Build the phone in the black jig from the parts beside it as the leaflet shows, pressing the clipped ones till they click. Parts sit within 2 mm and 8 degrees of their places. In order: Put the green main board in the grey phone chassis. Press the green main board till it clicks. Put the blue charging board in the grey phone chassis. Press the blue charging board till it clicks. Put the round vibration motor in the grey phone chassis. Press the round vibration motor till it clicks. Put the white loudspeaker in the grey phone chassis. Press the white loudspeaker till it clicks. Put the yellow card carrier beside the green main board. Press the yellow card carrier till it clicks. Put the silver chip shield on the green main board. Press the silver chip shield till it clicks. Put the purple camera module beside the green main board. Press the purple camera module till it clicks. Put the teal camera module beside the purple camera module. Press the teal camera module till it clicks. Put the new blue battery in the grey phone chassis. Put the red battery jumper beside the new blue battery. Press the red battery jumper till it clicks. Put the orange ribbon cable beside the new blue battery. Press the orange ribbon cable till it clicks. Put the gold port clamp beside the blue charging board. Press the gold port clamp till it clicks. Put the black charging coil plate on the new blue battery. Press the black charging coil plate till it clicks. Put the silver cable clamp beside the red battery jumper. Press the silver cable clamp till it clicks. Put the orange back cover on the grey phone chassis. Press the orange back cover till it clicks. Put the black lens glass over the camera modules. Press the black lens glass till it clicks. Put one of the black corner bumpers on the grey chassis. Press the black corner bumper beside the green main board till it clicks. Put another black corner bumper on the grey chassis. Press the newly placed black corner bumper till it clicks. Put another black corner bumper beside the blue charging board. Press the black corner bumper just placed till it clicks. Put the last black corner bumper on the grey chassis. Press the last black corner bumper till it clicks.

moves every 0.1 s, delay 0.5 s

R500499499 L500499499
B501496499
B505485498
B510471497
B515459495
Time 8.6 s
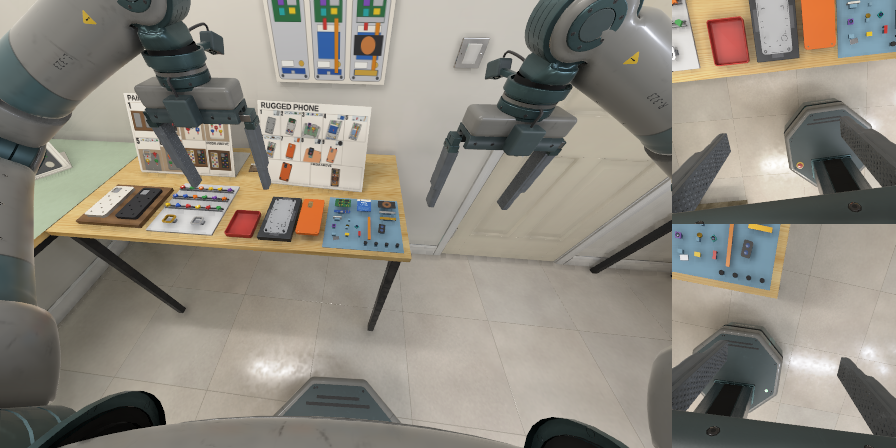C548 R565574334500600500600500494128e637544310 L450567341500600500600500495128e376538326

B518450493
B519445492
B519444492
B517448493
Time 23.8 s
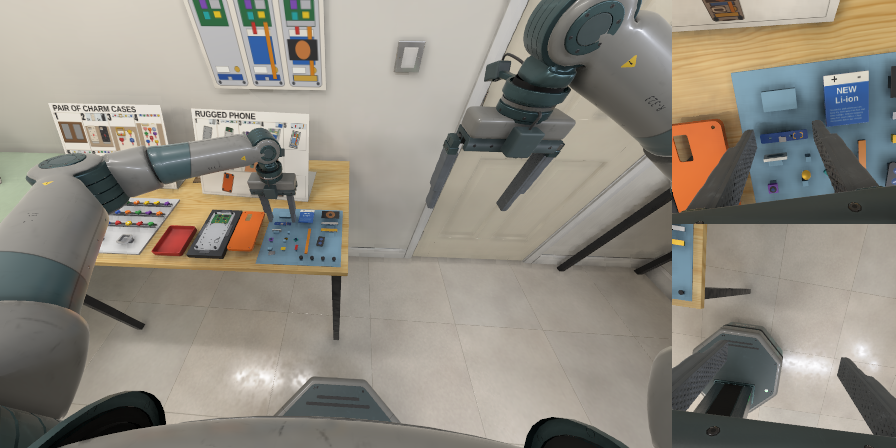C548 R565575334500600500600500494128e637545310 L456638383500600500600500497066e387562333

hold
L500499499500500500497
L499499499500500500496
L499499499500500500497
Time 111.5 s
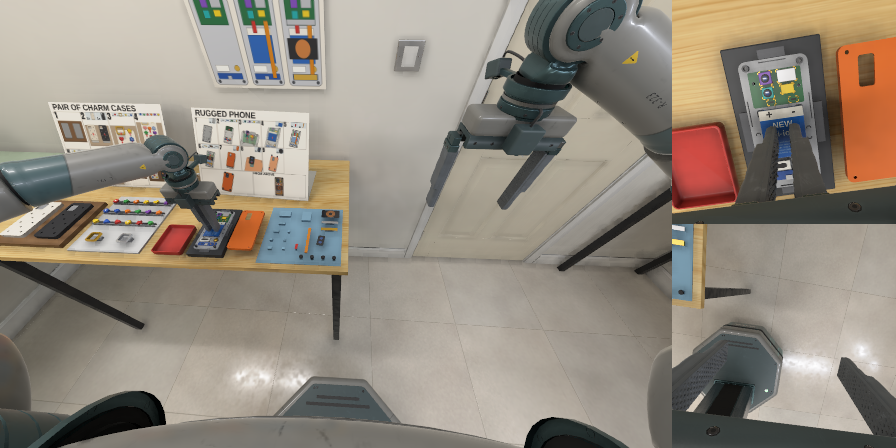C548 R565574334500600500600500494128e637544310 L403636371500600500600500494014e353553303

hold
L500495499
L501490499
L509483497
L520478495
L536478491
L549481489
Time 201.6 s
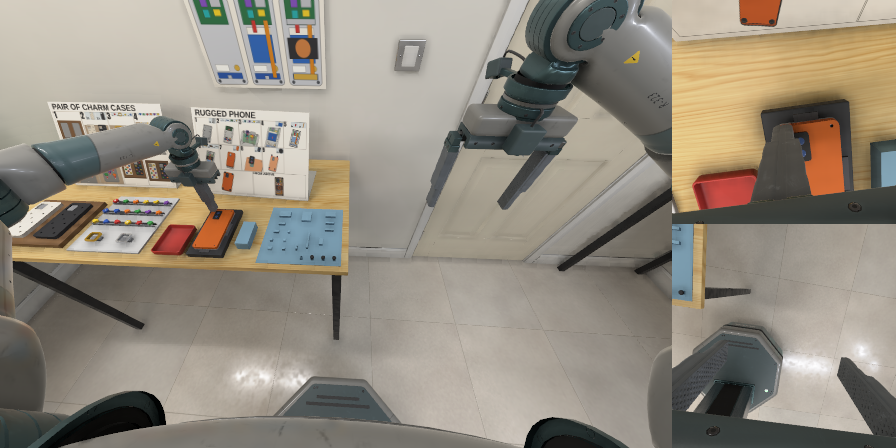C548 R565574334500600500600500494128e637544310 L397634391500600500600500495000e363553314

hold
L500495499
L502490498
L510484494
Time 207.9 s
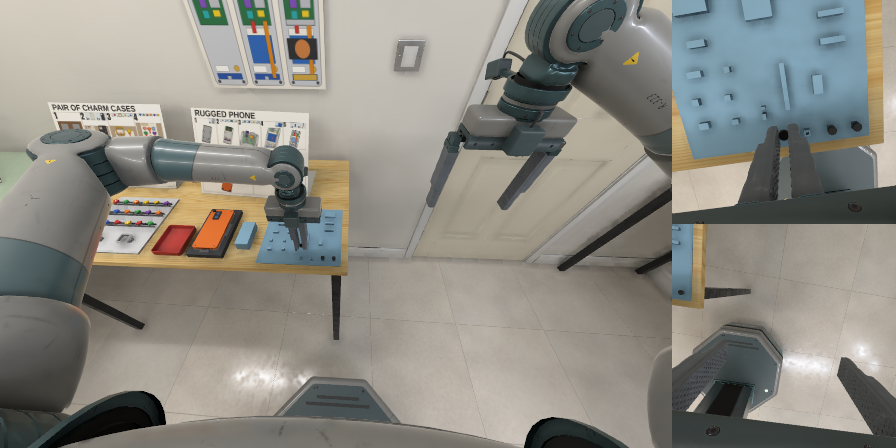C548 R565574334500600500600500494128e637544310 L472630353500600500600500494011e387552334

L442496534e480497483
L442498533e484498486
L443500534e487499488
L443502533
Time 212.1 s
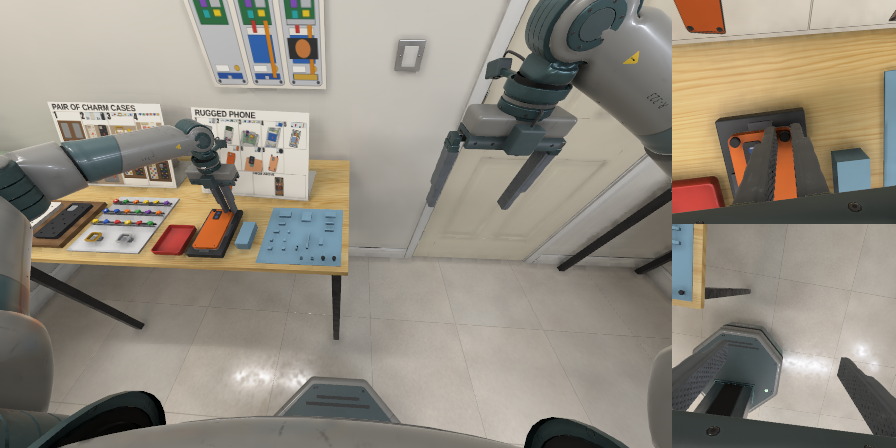C548 R565574334500600500600500494128e637544310 L411635390499600500600501496017e367554319

L500499499500500500483
hold
hold
hold
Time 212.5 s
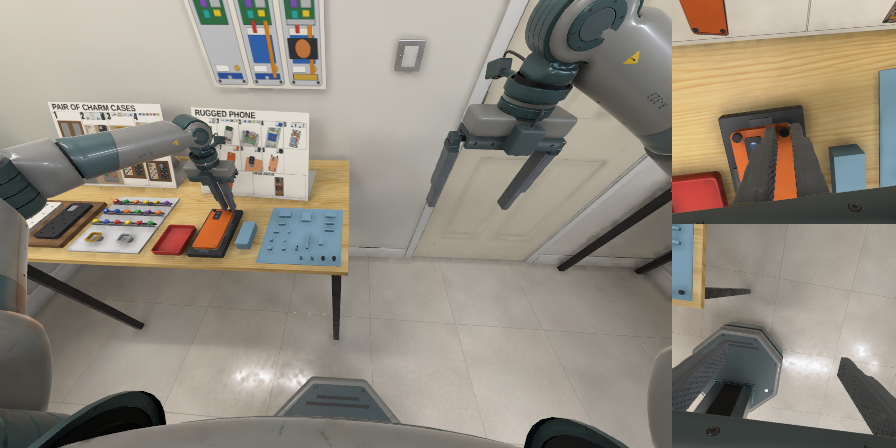C548 R565574334500600500600500494128e637544310 L411632391499600500600501496017e367552318

hold
L501501499
L501504499
L501507499
L500508499
L500506499
hold
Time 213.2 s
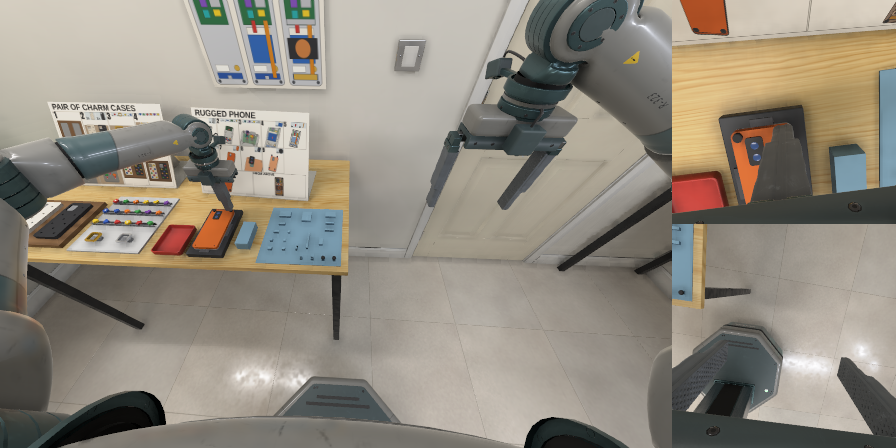C548 R565574334500600500600500494128e637544310 L411632390500600500600500496000e367552318

L500502499
L500500499
hold
hold
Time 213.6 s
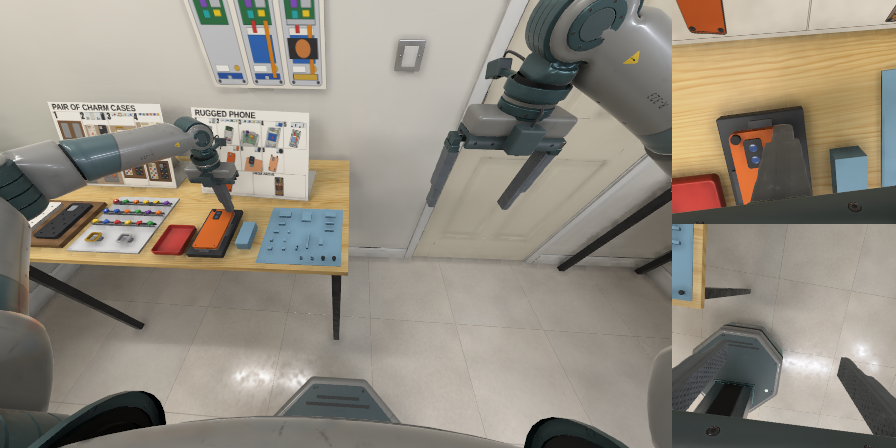C548 R565574334500600500600500494128e637544310 L411634391500600500600500496000e367553319

hold
L500495499
L501490498
L509484494
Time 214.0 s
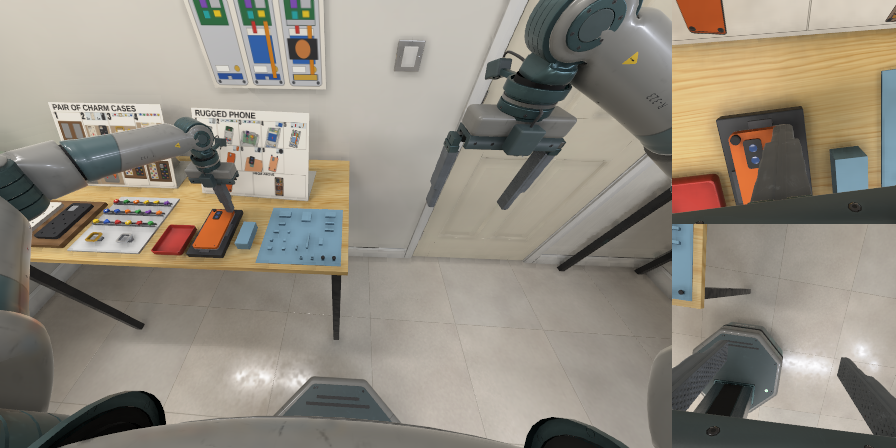C548 R565574334500600500600500494128e637544310 L411634391499600500600501496000e367553319

L519480489500500500519
L533481481
L545484475
L553489470e510494510
L556493468e514496512
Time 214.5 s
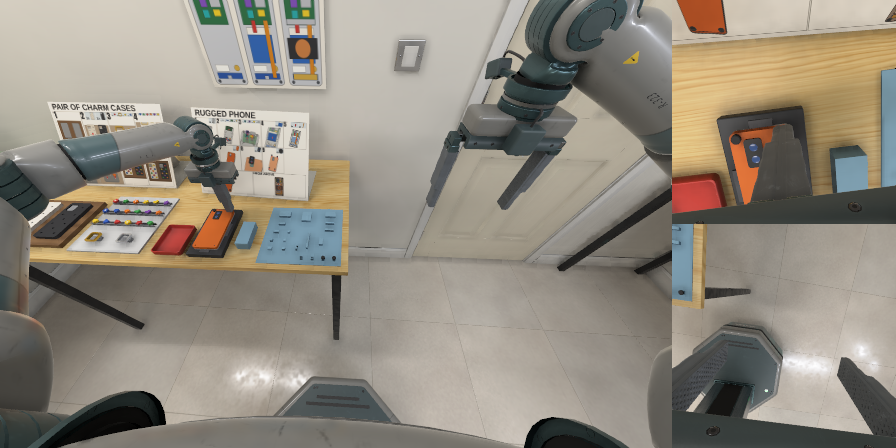C548 R565574334500600500600500494128e637544310 L411632390500600500600500496000e367552318

L556496468e517497515
L556498468500501499500e519500516
L557499468e522500518
L557501467e525502520
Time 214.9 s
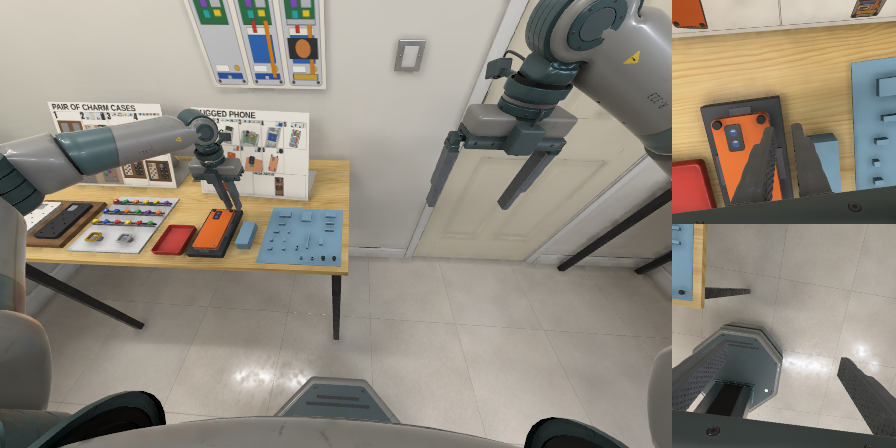C548 R565574334500600500600500494128e637544310 L423626384499600500600501496019e368550320

L557502467e530502522
L557504467e533503523
L557505467
L556507468
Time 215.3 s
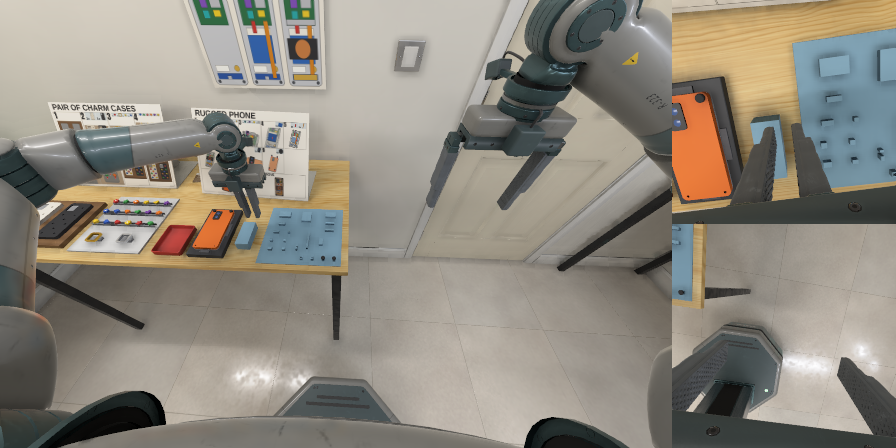C548 R565574334500600500600500494128e637544310 L441626374499600501600501496019e374549325

L556509468
L555511468
L552513469
L547516473
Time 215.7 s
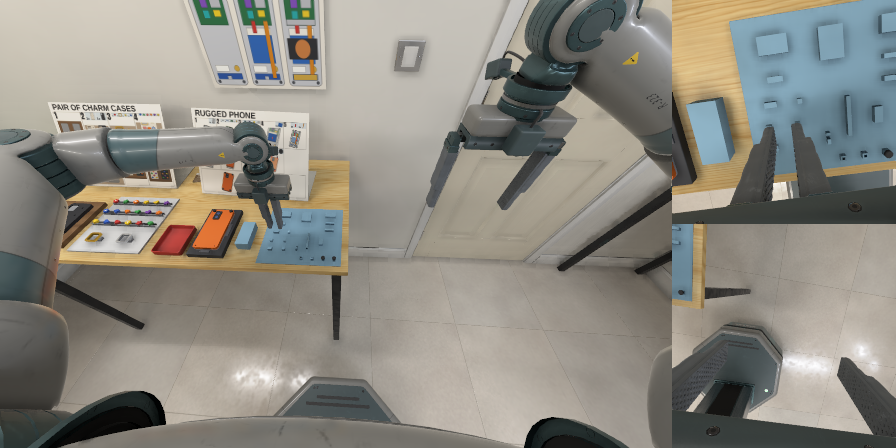C548 R565574334500600500600500494128e637544310 L460627363499600501600501495019e384550332

L536518479
L524518486
L512512492
hold
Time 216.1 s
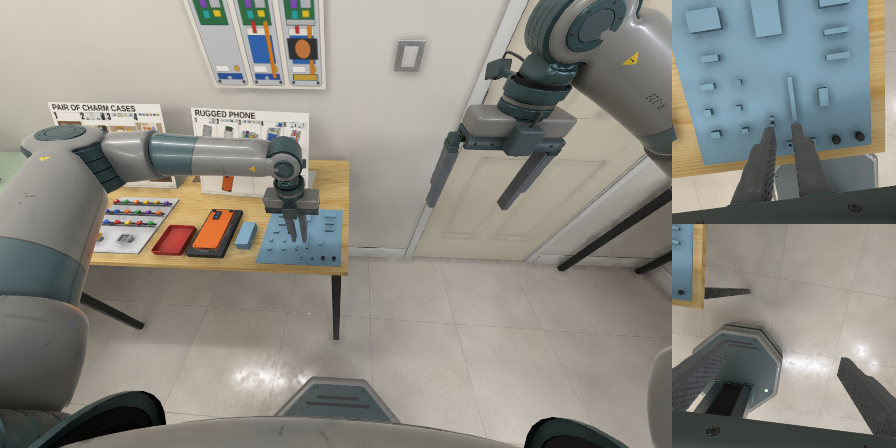C548 R565574334500600500600500494128e637544310 L479630353499600500600501495019e398553339

hold
hold
hold
hold
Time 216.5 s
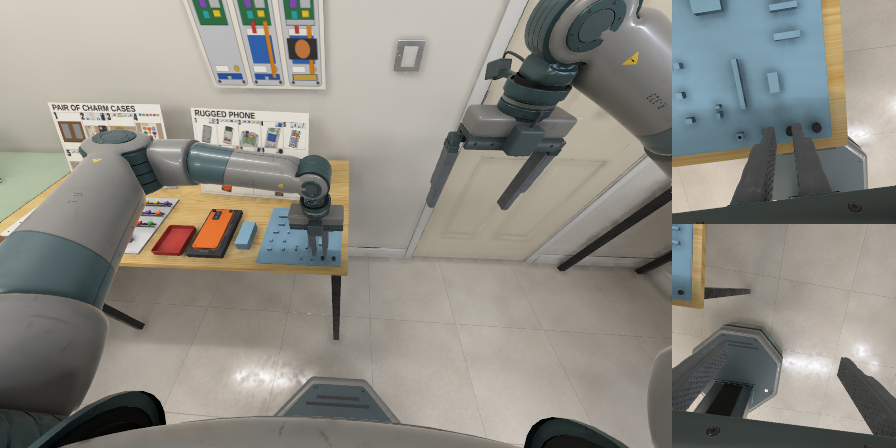C548 R565574334500600500600500494128e637544310 L491636346499600500600501495019e407558343

hold
L498499500
hold
hold
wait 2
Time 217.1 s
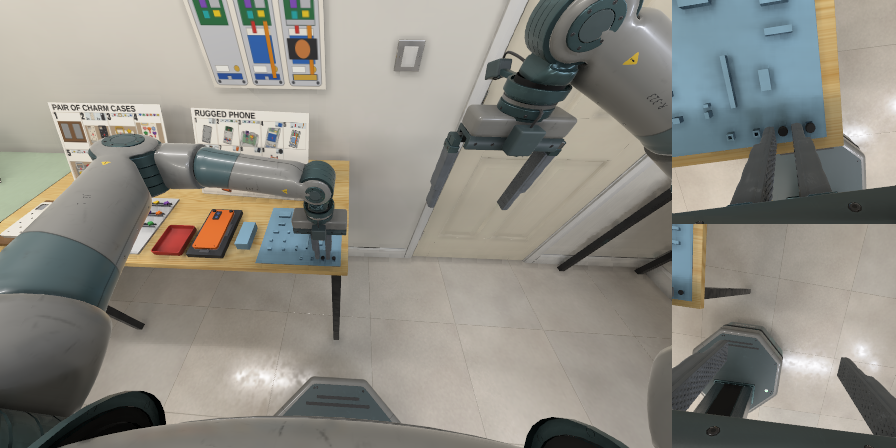C548 R565574334500600500600500494128e637544310 L491637346500600500600500495019e408558343

L499505499500501500500
L499509499e500503500
L499510499
L499507499
hold
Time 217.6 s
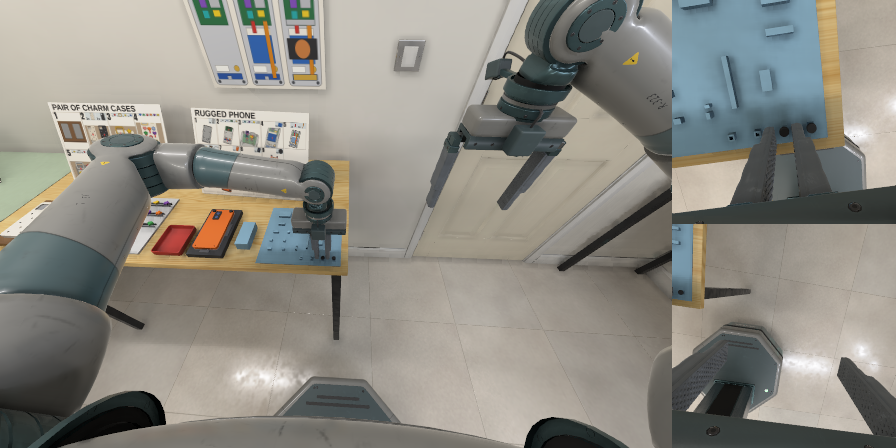C548 R565574334500600500600500494128e637544310 L491637346500600500600500495019e407558343

hold
hold
L500499499500500500496
hold
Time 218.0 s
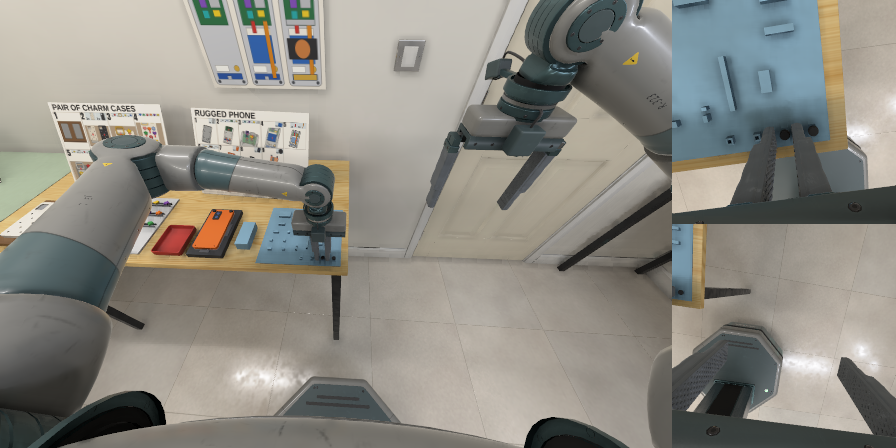C548 R565574334500600500600500494128e637544310 L491640346500600500600500494019e408559343

L500499499500500500496
L499499499500500500496
L499499499500500500497
L499499499500500500497
hold
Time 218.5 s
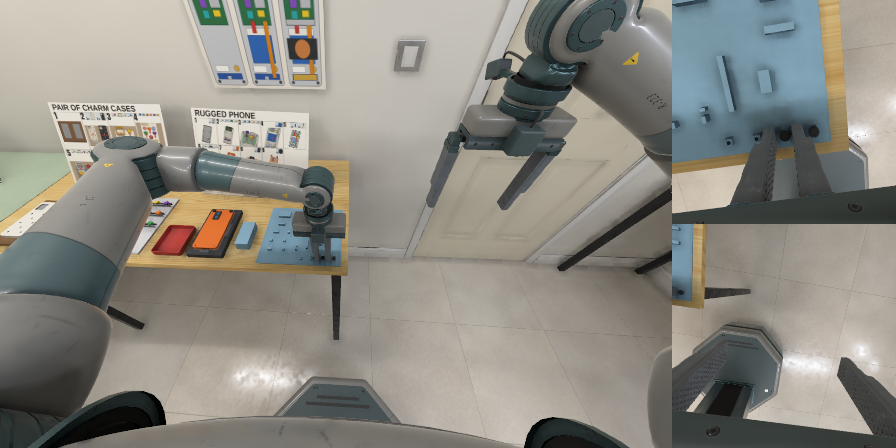C548 R565574334500600500600500494128e637544310 L491640346500600500600500494015e408559343

hold
L500497499
L500494499
L500490499
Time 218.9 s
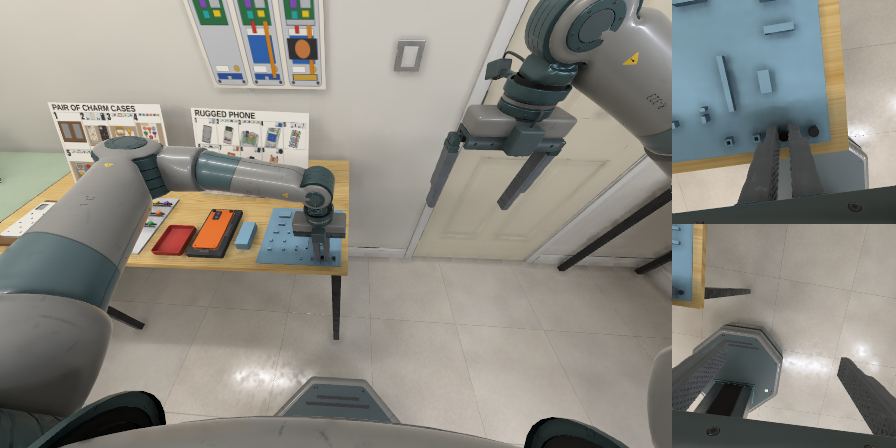C548 R565574334500600500600500494128e637544310 L491640346500600500600500494011e408559343

L499488499
L493485500
L483482501
L468480502
L453480503
L442483504
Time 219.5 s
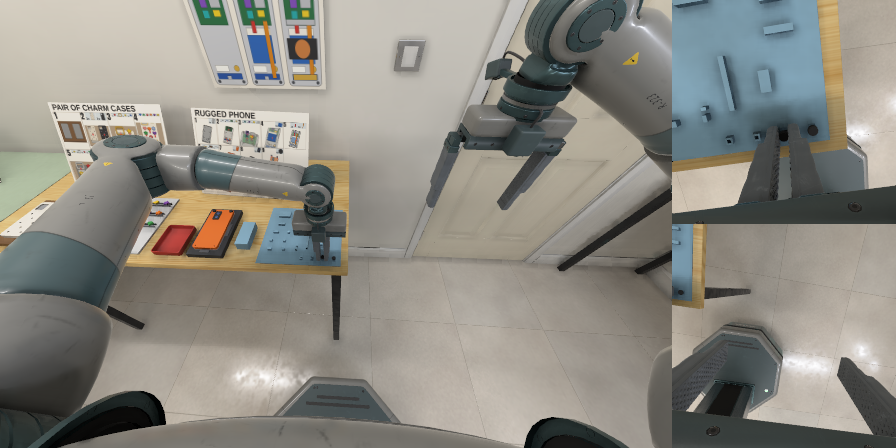C548 R565574334500600500600500494128e637544310 L491638346500600500600500494011e408558343

L436486505
L434489504
L433491505500499500500e444491463
L433492505
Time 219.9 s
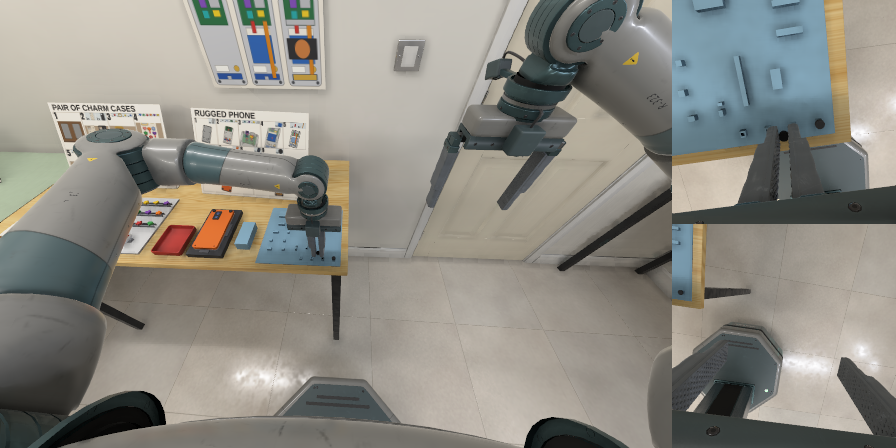C548 R565574334500600500600500494128e637544310 L485633346500600500600500494011e399554340

L433493505
L433495504
L433496505
L432497505
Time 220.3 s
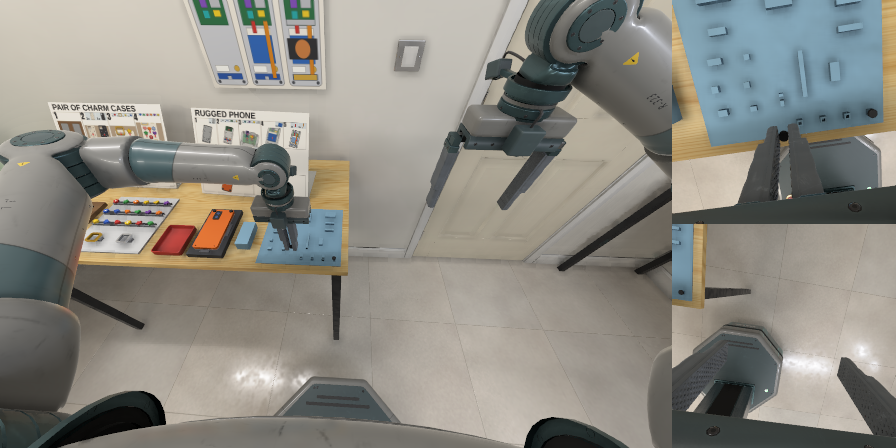C548 R565574334500600500600500494128e637544310 L464628348500600500600500494011e379551329

L432498505
L433500505e469499459
L433502505e473500461
L435505505e478501465
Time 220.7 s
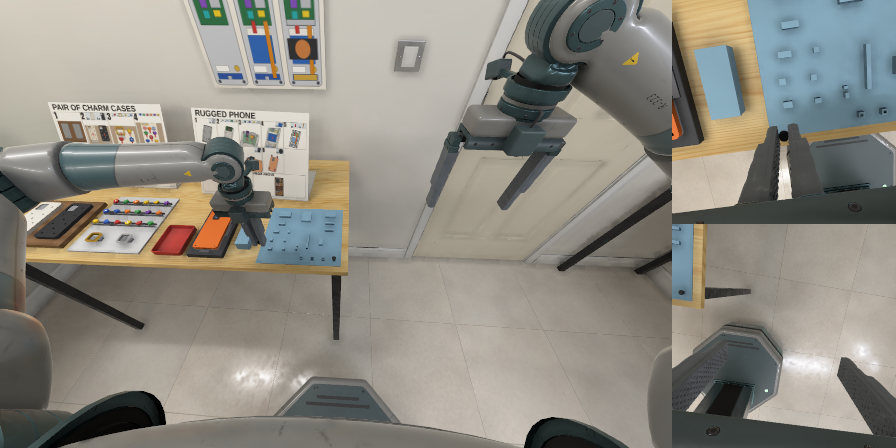C548 R565574334500600500600500494128e637544310 L442626350501600500600499495011e362550314

L438509504500499501500e481503467
L448512503e487504475
L462514502e492504484
L477513501
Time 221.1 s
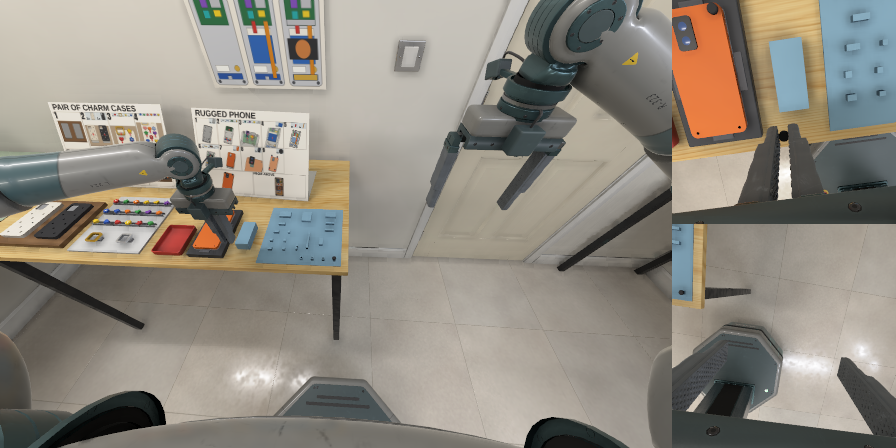C548 R565574334500600500600500494128e637545310 L419626353501600500600499495011e351550299

hold
hold
L500500499
hold
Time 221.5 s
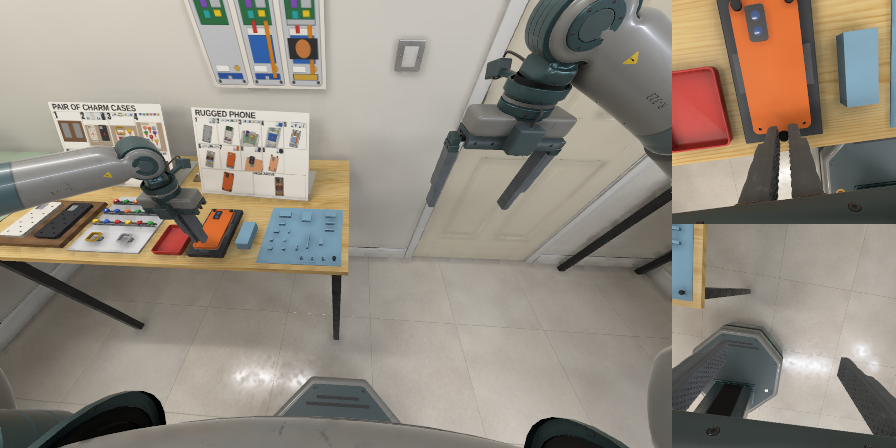C548 R565574334500600500600500494128e637544310 L399629355501600500600499496011e345550289

hold
hold
hold
L502498499
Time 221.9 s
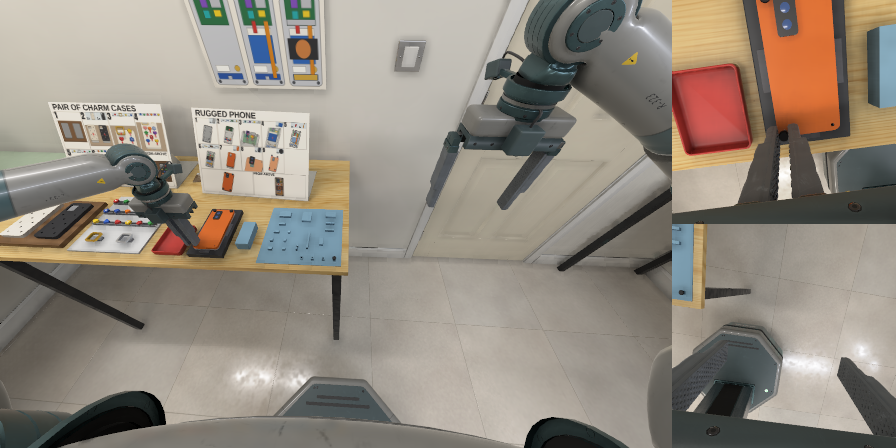C548 R565574334500600500600500494128e637545310 L395632355500600500600500496011e345551288

hold
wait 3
L501501499
L501502500
L501503499
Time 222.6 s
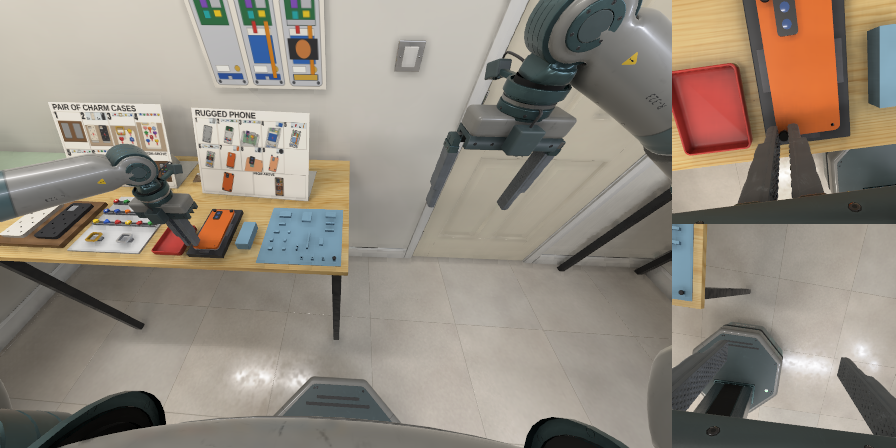C548 R565574334500600500600500494128e637544310 L395632355500600500600500496011e345551288

L501503499
L500504499
L500503499
L500502499
hold
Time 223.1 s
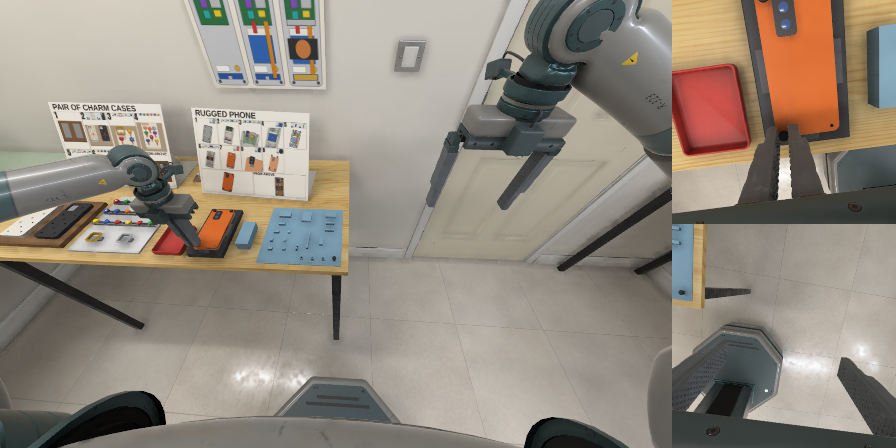C548 R565574334500600500600500494128e637544310 L395633355500600500600500496011e345551288

hold
L500499499
L500496499
hold
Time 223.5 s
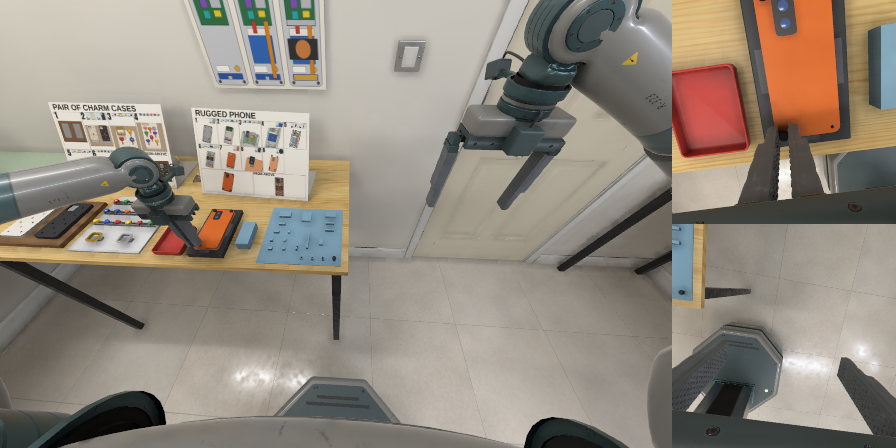C548 R565574334500600500600500494128e637545310 L395634355500600500600500496011e345552288

L499496499
L499499499
L500501499
L500503500
L501503500
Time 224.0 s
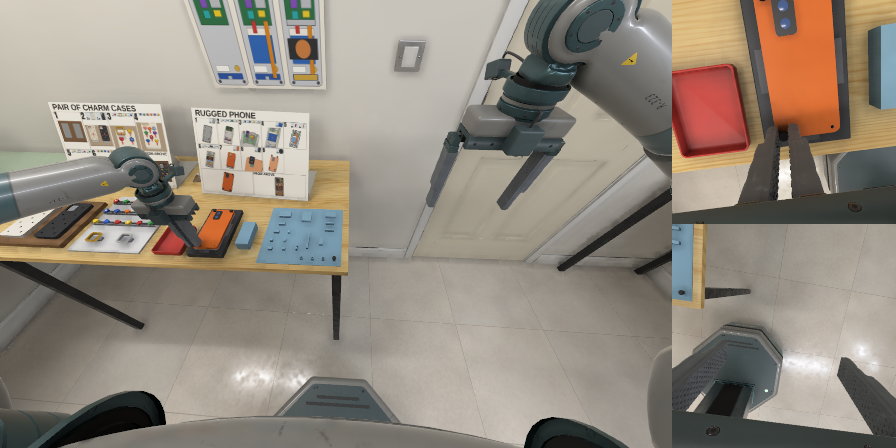C548 R565574334500600500600500494128e637545310 L395634355500600500600500496011e345552288

L501502499
L501501499
hold
hold
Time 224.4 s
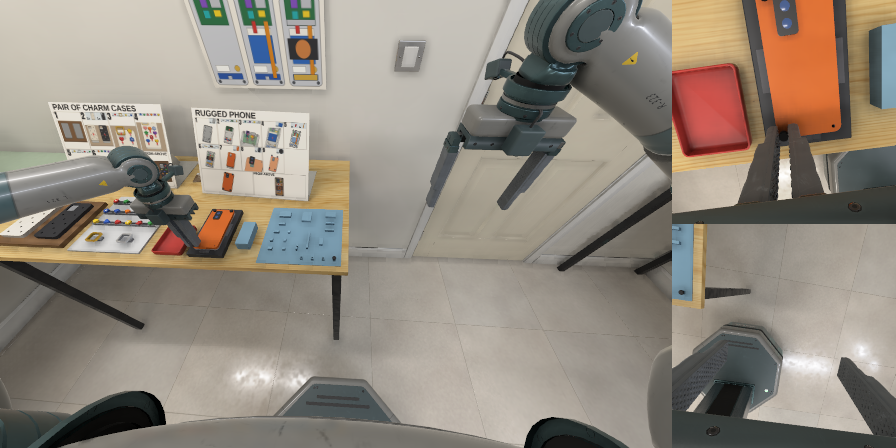C548 R565574334500600500600500494128e637544310 L395634355500600500600500496011e345552288

hold
L500500499500501500494
L500500499500501500494
L501500499500500500495
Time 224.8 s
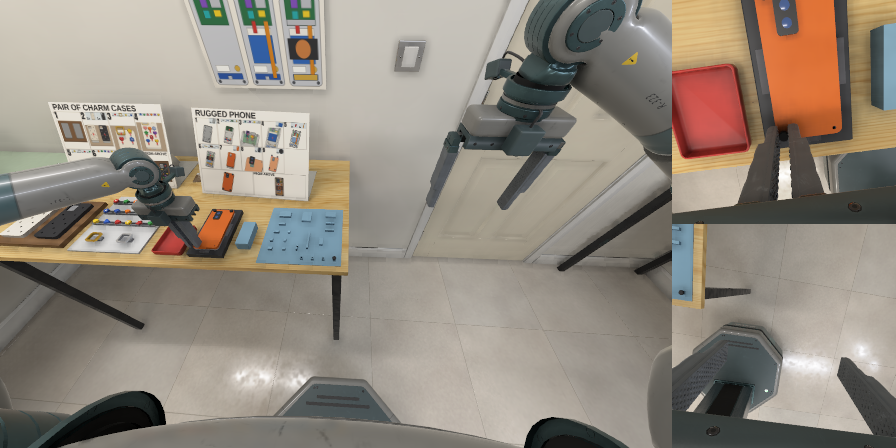C548 R565574334500600500600500494128e637544310 L395635355500600500600500496011e345552288

L501500499500500500514
L501499499500500500506
hold
L500499499
L500498499
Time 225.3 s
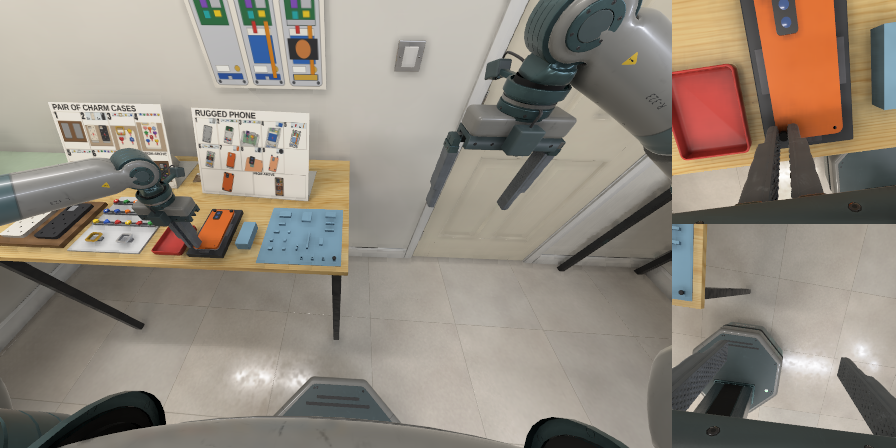C548 R565574334500600500600500494128e637544310 L395635355500600500600500495011e345552288

L500493499
L501488499
L501488499
L502493498
hold
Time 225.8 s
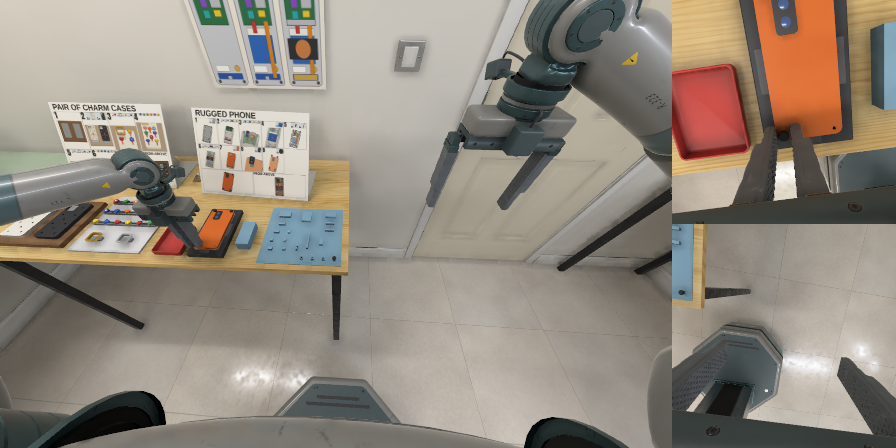C548 R565574334500600500600500494128e637544310 L395635355500600500600500495017e345552288

hold
hold
L501498499500500500484
hold
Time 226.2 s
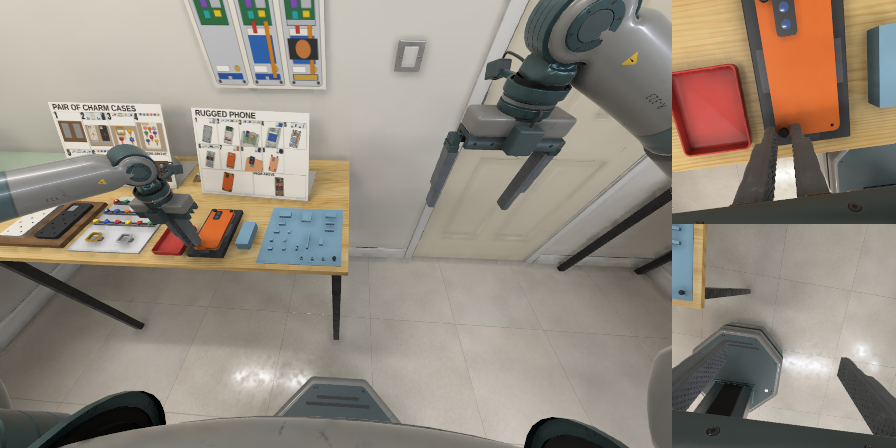C548 R565574334500600500600500494128e637544310 L395632355500600500600500495017e345551288

hold
hold
L500501499
L500503499
L500506499
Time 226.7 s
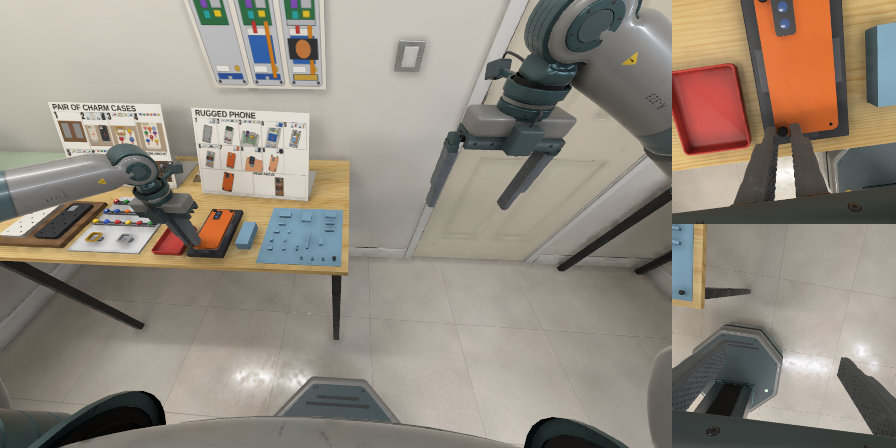C548 R565574334500600500600500494128e637544310 L395632355500600500600500495000e345551288

L501508499
L501508499
hold
L500503499
L500501499500500500500
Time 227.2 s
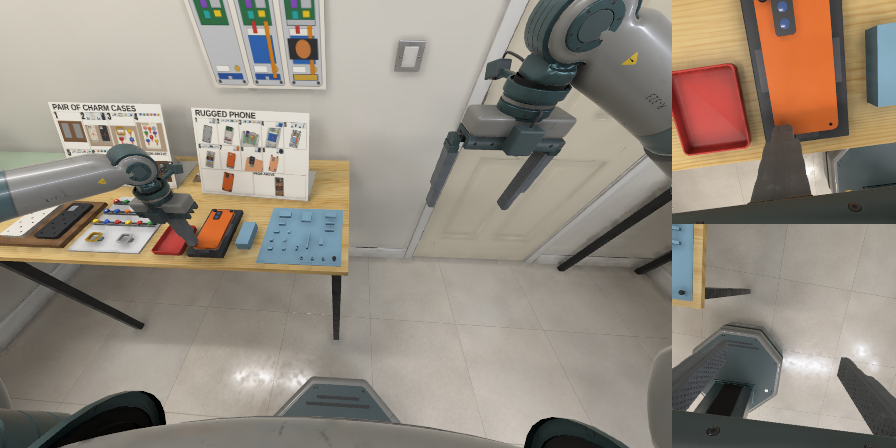C548 R565574334500600500600500494128e637544310 L395633355500600500600500495000e345552288

L500500499
hold
hold
L500495499
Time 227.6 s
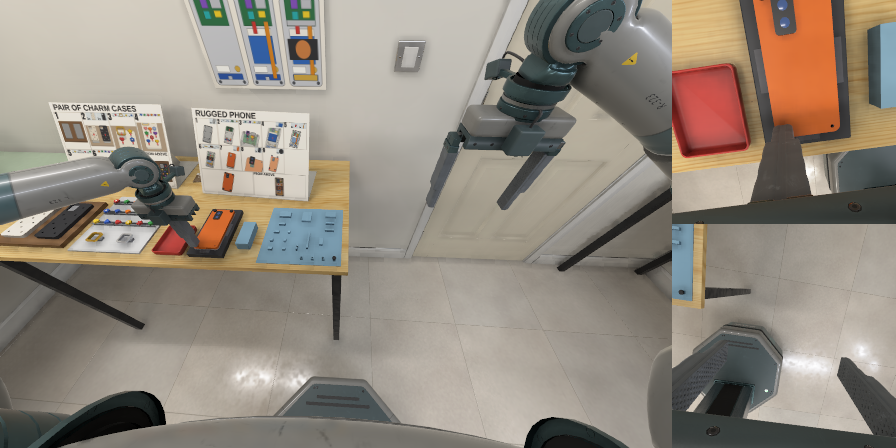C548 R565574334500600500600500494128e637545311 L395634355500600500600500495000e345552288

L502490499
L511484498
L523481497500500500519
L540482496e511493523
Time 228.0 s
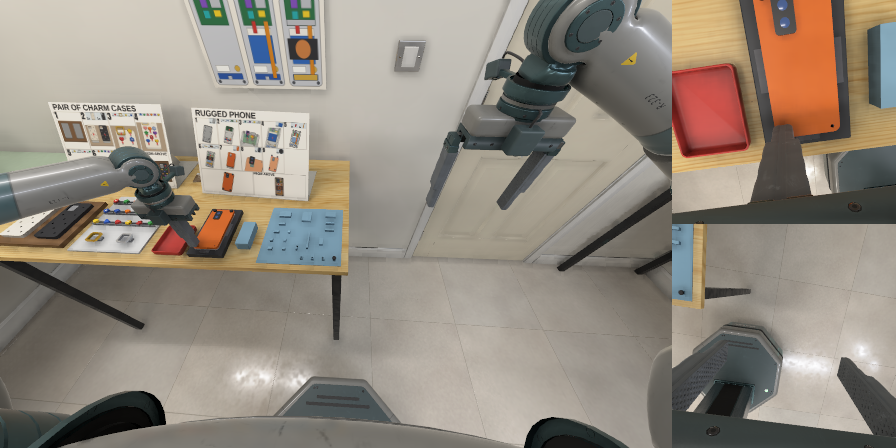C548 R565574334500600500600500494128e637545310 L395634355500600500600500495000e345552288

L552485495e517494531
L561489494e523495538
L564493493e526496541
L566495493
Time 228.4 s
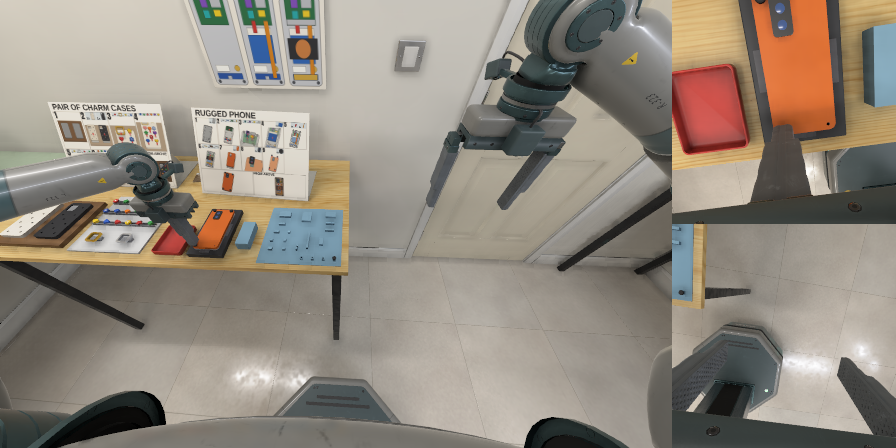C548 R565574334500600500600500494128e637544310 L398630354500600500600500495010e345551289

L566497493
L566498493
L566500493
L566501493
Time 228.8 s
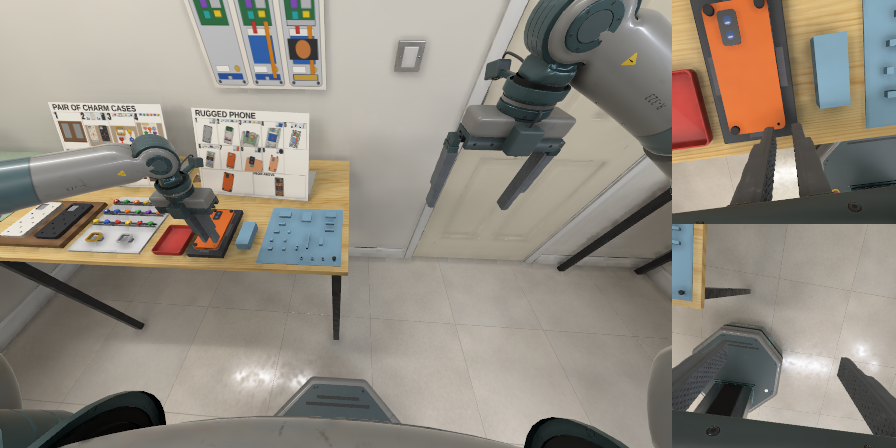C548 R565574334500600500600500494128e637544310 L417626353500600500600500495019e351549300

L566502493e546501543
L566503493e549501542
L566504493e553502540
L565505493e555505537
